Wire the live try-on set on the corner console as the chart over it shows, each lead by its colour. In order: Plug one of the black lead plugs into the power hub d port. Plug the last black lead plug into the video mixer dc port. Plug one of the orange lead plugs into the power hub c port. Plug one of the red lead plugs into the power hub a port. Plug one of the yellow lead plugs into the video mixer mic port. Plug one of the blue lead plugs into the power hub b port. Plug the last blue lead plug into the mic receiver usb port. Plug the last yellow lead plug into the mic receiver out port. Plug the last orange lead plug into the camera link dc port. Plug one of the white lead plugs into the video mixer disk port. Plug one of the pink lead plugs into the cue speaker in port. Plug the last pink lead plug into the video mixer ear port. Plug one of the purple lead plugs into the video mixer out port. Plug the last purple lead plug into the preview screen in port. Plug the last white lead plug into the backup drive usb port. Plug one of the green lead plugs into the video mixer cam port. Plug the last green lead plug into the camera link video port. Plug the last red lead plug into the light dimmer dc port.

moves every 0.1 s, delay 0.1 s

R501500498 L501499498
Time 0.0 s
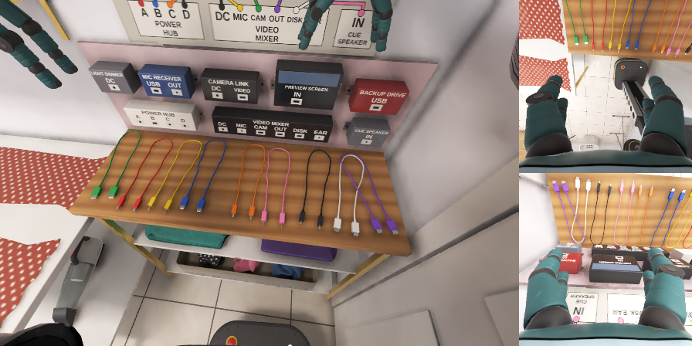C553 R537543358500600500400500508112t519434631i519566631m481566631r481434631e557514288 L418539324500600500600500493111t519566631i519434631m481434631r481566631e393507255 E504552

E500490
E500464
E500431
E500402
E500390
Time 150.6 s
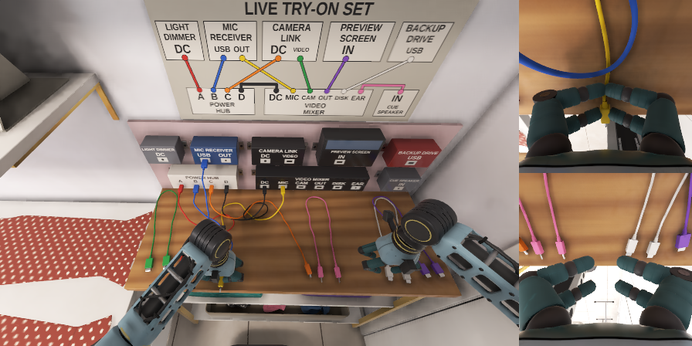C549 R579650300500600498600500498025t519480609i519521609m481520609r481479609e615593234 L477669302499600498600501492000t519505609i519494609m481488608r481511608e429621241 E500549

L541486512500535499500e516495537
L533481514500538499500
L525477515501539499500
L518474516503539500500
L512472515506539501500
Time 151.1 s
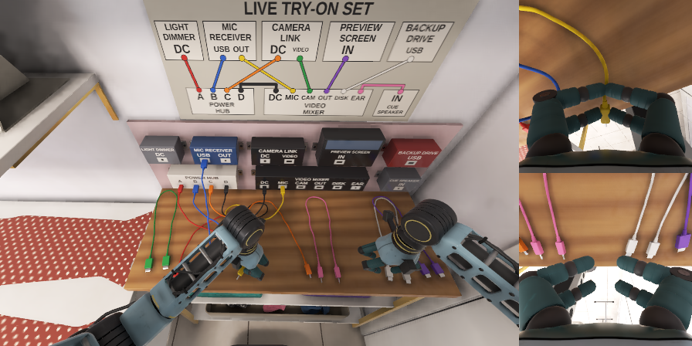C549 R579650300500600498600500498025t519480609i519521609m481520609r481479609e615593234 L492662307498600499583501444000t519505609i519494609m481488608r481511608e437620255 E500549

L507471514508539502500
L503471512508540502500
L499472510508539504500
L496473509508539505500
L493474509508539506500e481485522
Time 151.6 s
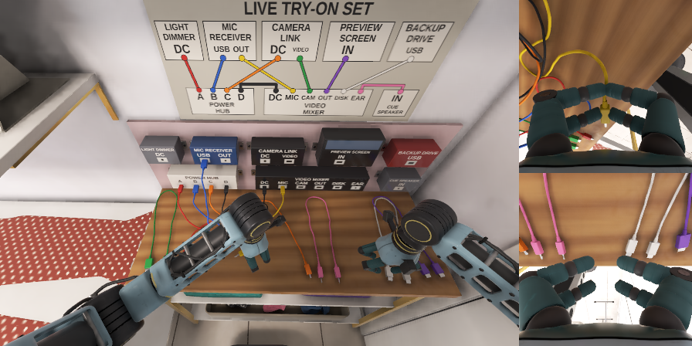C549 R579650300500600498600500498025t519480609i519521609m481520609r481479609e615593234 L495650313497599511540512409000t519505609i519494608m481488608r481511608e434615266 E500549

L491475509508539507500e479483522
L489475510508539508500
L488476510506538508500
L487477511504538509500
L486478512500538509500
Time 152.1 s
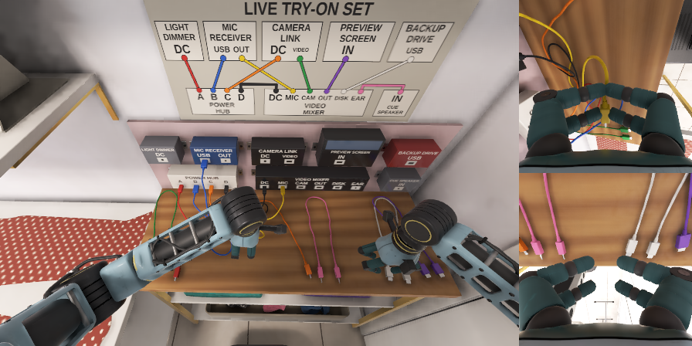C549 R579650300500600498600500498025t519480609i519521609m481520609r481479609e615593234 L491640317497597525484524404000t519506609i519494608m481488608r481511608e426609274 E500549

L485479513496538509500
L484479515493538509500
L483479516492538508500
L483479518492539507500e484467524
L483480520492539506500e484465523
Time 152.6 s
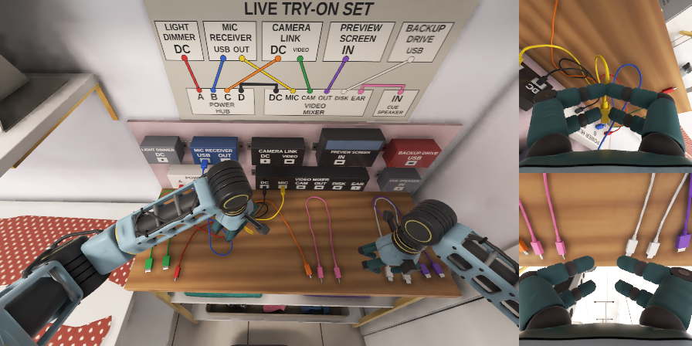C549 R579650300500600498600500498025t519480609i519521609m481520609r481479609e615593234 L485631323498598520433513427000t519506609i519494608m481488608r481511608e420600282 E500549

L483481523492539505500
L483482526492539504500
L484484530492538503500
L486486532492537502500
L488489534493532502500
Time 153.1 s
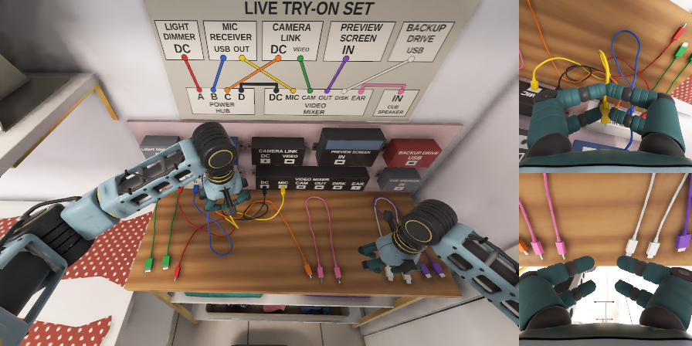C549 R579650300500600498600500498025t519480609i519521609m481520609r481479609e615592234 L479624334499600509404502473000t519506609i519494608m481488608r481511608e415587290 E500549

L491492533496525501500
L494495529499517500500
L496497522
L498498514
hold
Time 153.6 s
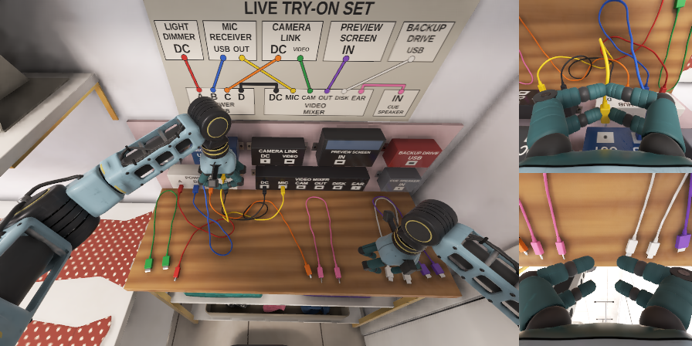C549 R579650300500600498600500498025t519480609i519521609m481520609r481479609e615592233 L476622346500600504400500502000t519506609i519494608m481488608r481511608e418581295 E500549

hold
hold
hold
L499500503
L499500507501501500500
L499500510
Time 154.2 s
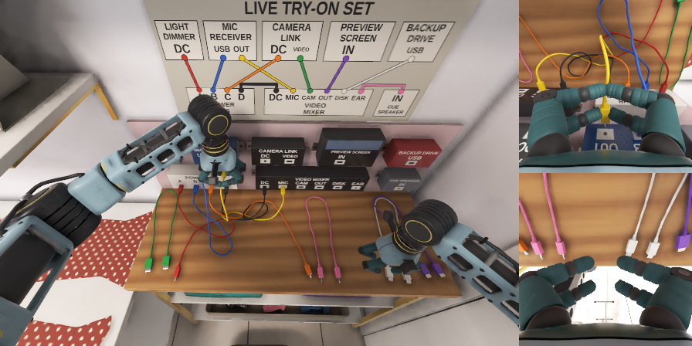C549 R579650300500600498600500498025t519480609i519521609m481520609r481479609e615592233 L476622348500600505400500502000t519506609i519494608m481488608r481511608e419580295 E500549

L499501510502501500500
L499500508
L499500506
L499499505
L499499504
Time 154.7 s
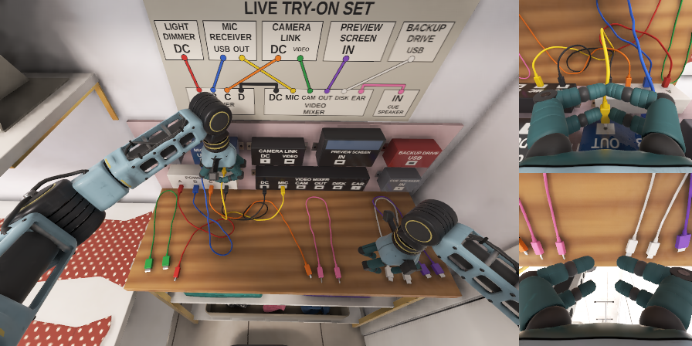C549 R579650300500600498600500498025t519480609i519521609m481520609r481479609e615592233 L476622352500600506400500503000t519506609i519494608m481488608r481511608e421579296 E500549

L500499504
hold
L499500502r500487490
hold
hold
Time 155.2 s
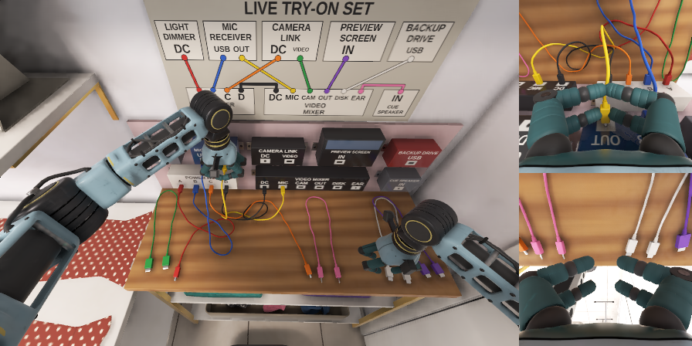C549 R579650300500600498600500498025t519480609i519521609m481520609r481479609e615592234 L476622354500600507400500504000t519506609i519494608m481488608r481511608e422579297 E500549

hold
L499499503
L499499505
L499500508
L499501510
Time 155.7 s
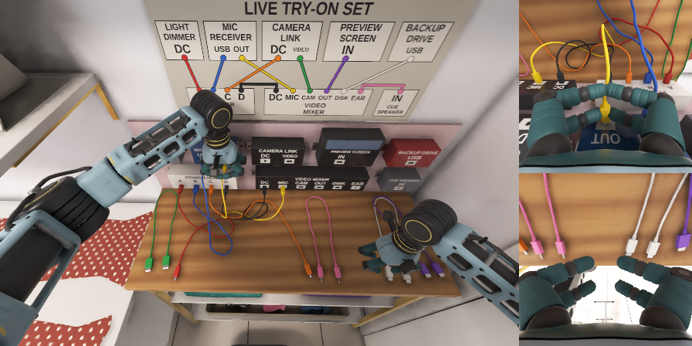C549 R579650300500600498600500498025t519480609i519521609m481520609r481479609e615593234 L476622355500600507400500504000t519506609i519494608m481488608r481511608e423579298 E500549

L499501510
L499502511
L499502510
hold
hold
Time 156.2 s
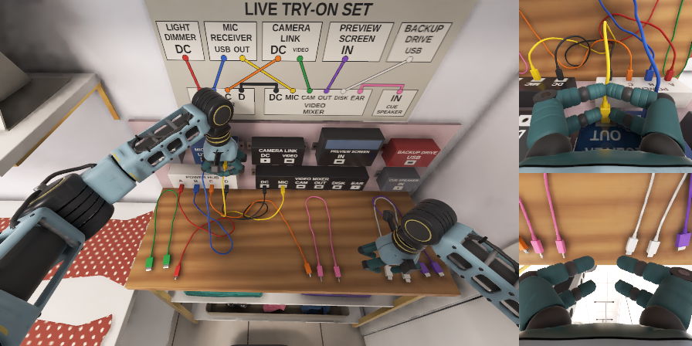C549 R579650301500600499600500498025t519480609i519521609m481520609r481479609e615593235 L477622358500600507400500504000t519506609i519494608m481488608r481511608e425578300 E500549

hold
L499501503
L499500500
L499500498
L499500497
L499500496
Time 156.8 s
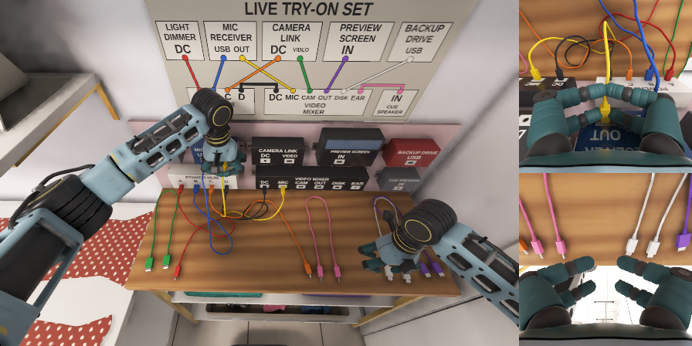C549 R579650301500600498600500498025t519480609i519521609m481520609r481479609e615593234 L476622357500600508400500504000t519506609i519494608m481488608r481511608e424578299 E500549

L499500497
hold
hold
hold
Le508512497
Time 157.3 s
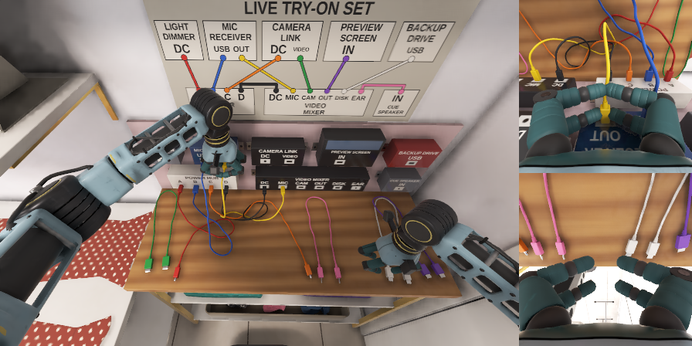C549 R579650300500600498600500498025t519480609i519521609m481520609r481479609e615592233 L476622356500600507400500504000t519506609i519494608m481488608r481511608e423578297 E500549

Le514520495
Le519525493
Le518522493
hold
hold
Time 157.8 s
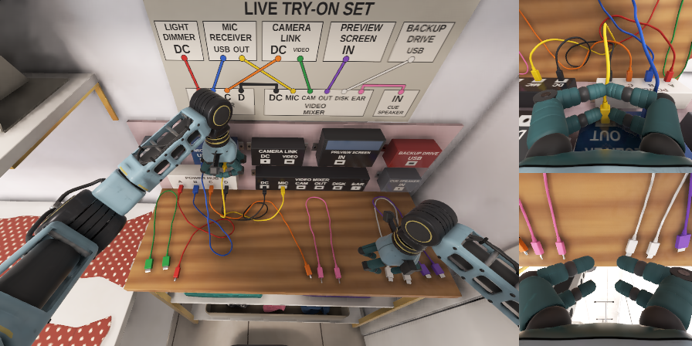C549 R579650300500600498600500498025t519480609i519521609m481520609r481479609e615592233 L476622356501600506400500504000t519506609i519494608m481488608r481511608e428585295 E500549

hold
hold
R484501502501499500500 L499500499i500513489
R469504506501497500500 L499500500t500496495i500507493m500509493r500492493
R451507510500493500500 Lt500506499i500495499m500500499r500501499
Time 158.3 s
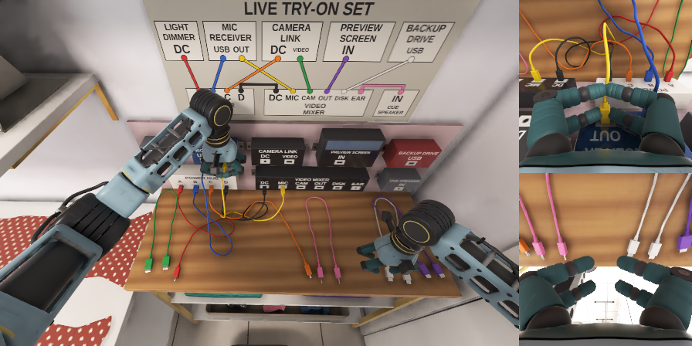C549 R577651300500600499600500498025t519480609i519521609m481520609r481479609e615593233 L476622356500600506400500504000t519506609i519494608m481488608r481511608e429587295 E500549

R439509513500490500500 L499498500t500513500i500487501m500492501r500508501
R432512515500488500500 L499492498t500514501i500485502m500491501r500509501
R430514515501486500500 L499485494m500491501r500508502
R431517513501486500500 L499477480504500497500t500504501i500495501m500496501r500504501e479498496
R434520511501487500500 L499473464508499493500m500499500r500501500e459499489
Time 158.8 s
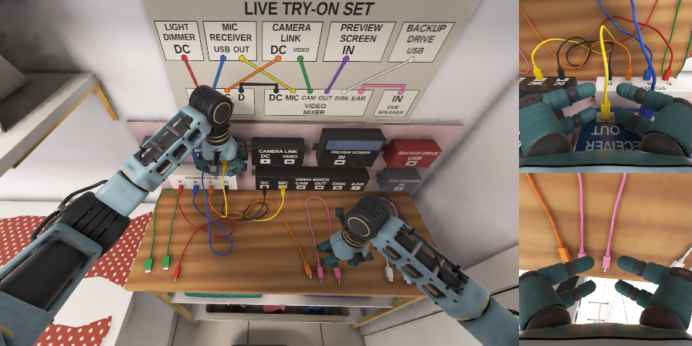C549 R552656306501600498599500513025t519480609i519521609m481520609r481479609e601606246 L476619355500600507400500503023t519520609i519480609m481479609r481520609e429586295 E500549

R445521507501490501500 L500481450513492487500m500501500e444504478
R459520504501494501500 L502492443514483483500e445512468
R476514502501497501500 L504501444511475481500e456520462
L505505449507469480500
L505507456502466481500
